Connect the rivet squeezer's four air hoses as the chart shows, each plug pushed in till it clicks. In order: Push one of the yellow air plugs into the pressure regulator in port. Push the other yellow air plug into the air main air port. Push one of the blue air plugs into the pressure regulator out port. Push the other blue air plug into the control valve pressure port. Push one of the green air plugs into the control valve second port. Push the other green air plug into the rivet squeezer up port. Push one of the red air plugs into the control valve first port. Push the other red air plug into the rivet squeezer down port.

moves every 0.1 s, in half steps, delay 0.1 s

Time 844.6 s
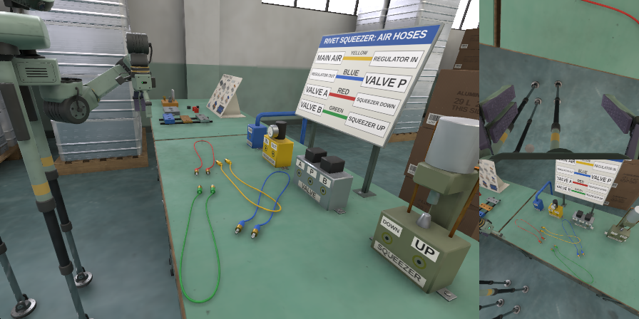C522 R414551484500600500555500416120e372513561

hold
B501498500
B502494500
B504488500
B506482500
B508476500
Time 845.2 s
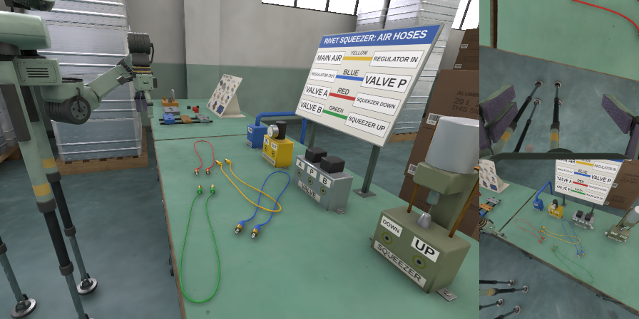C522 R416551482500600500555500416120e374513559

B510471500
B512466500
B513464500
B513461500
B513460500
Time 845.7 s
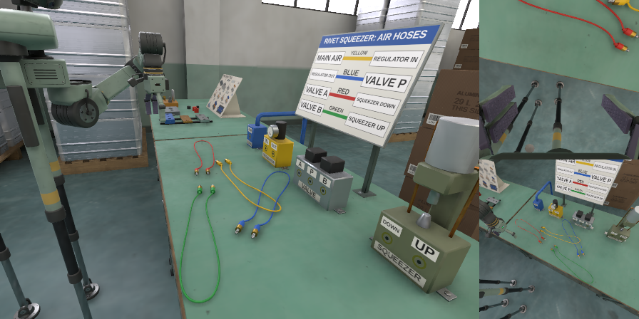C522 R431551471500600500555500416120e388513549

B514458501
B515458501
B514460500
B513463500
B512465500
